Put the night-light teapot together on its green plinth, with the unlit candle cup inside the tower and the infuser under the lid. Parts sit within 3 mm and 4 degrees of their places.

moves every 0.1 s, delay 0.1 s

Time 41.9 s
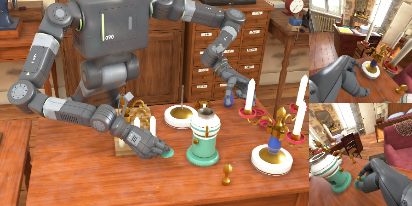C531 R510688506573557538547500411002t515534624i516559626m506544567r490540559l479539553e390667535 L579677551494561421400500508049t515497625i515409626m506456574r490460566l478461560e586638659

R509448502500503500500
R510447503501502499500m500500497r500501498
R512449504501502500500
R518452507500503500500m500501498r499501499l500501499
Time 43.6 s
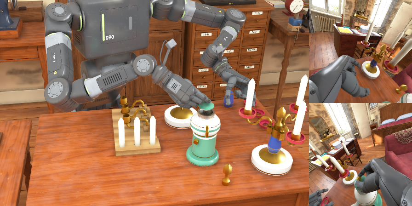C531 R541656519577557529535500406003t515534624i516559626m507545563r490543556l478542551e422662530 L579677551494561421400500508049t515497625i515409626m506456574r490460566l478461560e586639659

R503509500
R502512499
R500511499
R499511498
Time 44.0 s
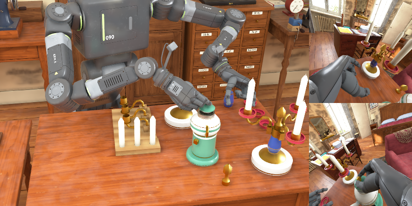C531 R542659520577557529535500406003t515534624i516559626m507545563r490543556l478542551e422664531 L579677551494561421400500508049t515497625i515409626m506456574r490460566l478461560e586639659

R500510498
R500507498
hold
hold
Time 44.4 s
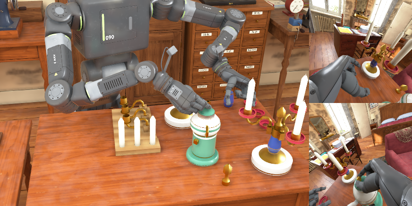C531 R542661520577557529535500406003t515534624i516560626m507545563r490543556l478542551e422665532 L579677551494561421400500508049t515497625i515409626m506456574r490460566l478461560e586639659

R500502498501501500500t501507498i501492498
Rt500499500i500499500
R500501498500501500500i500501500
R499500498500501500500t500499500i500501500
R496495497t500499500i500502500
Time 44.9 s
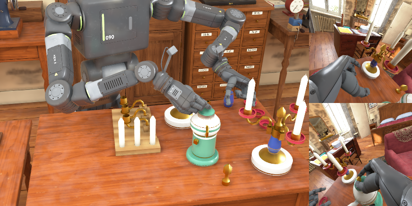C531 R542661520578557528533500406006t515532624i515561626m507545563r490543556l478542551e422665532 L579677551494561421400500508049t515497625i515409626m506456574r490460566l478461560e586639659

R493487496500500500500t500498500i499503500
R488479494500499500500t500492500i499508499m500499504r500498504l500500502
R484474492t501492500i500508499r500499503l500499503e498489492
R478471489500499500500m500499508r500498507l501498506e494487491
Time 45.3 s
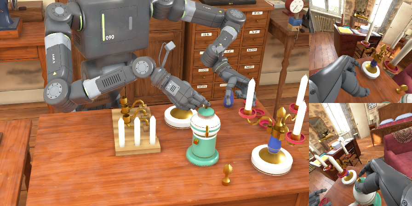C531 R538653518578557528534500406015t515526624i515568625m507544566r490542558l478541553e419662529 L579677551494561421400500508049t515497625i515409626m506456574r490460566l478461560e586639659

R473469488m500500505r500500504e490484489
R472470488t500499500m500500506r500500504l500500503e489483489
R475473489m500500502r500500502l500500502e491485491
R481480491m500500502r500500502l500500502
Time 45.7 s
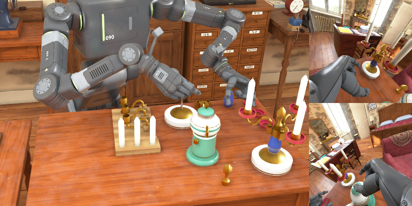C531 R528642515578557528534500406018t515524624i515571625m507543572r490541563l478540557e412656525 L579677551494561421400500508049t515497625i515409626m506456574r490460566l478461560e586639659

R487487493m500500502
R494495495r500499501
R498499497r500499501
hold
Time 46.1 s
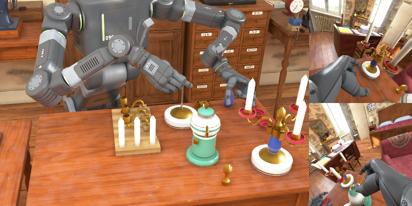C531 R524636513578557528534500406019t515523624i515571625m507543574r490541565l478540559e410654524 L579677551494561421400500508049t515497625i515409626m506456574r490460566l478461560e586639659

hold
hold
hold
hold
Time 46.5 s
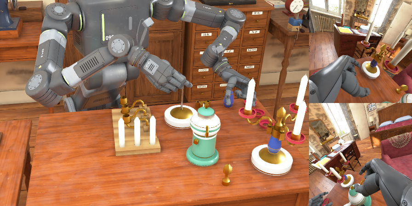C531 R524636513578557528534500406019t515523624i515571625m507543574r490540566l478540559e410654524 L579677551494561421400500508049t515497625i515409626m506456574r490460566l478461560e586639659

hold
hold
hold
hold
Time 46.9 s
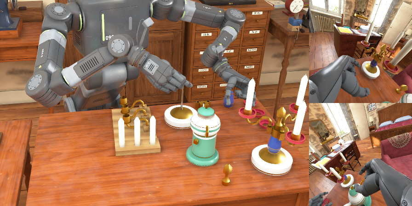C531 R524636513578557528534500406019t515523624i515571625m507543574r490540566l478540559e410654524 L579677551494561421400500508049t515497625i515409626m506456574r490460566l478461560e586639659

done
